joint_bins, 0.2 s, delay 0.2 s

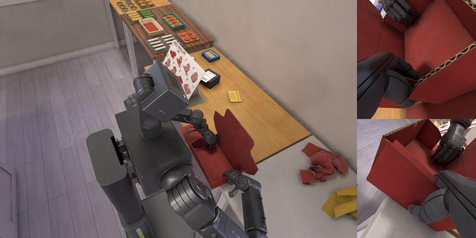R joints 33 53 -66 111 78 -46 -44, 374 -116 843, 2 6 -100, 8 99 6, 4, tips 14 36 102, 18 52 104, 4 53 103, -11 53 101, -24 56 92. L joints 12 41 -39 115 -130 59 145, 404 113 847, 18 5 -98, -27 96 1, 8, tips 13 -29 104, 17 -50 106, 4 -49 104, -10 -48 101, -23 -46 92. Torso joints 791. Base. Camera -66 -405 1884, 30 57 -77, 89 -46 1

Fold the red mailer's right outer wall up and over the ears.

128 128 128 128 128 128 128 0 128 128 128 128 128 128 128 128 128 128 129 128 128 128 128 134 131 127 120 150 134 107 183 127 133 128 128 121 128 128 121 128 128 120 129 127 124 129 128 128 128 128
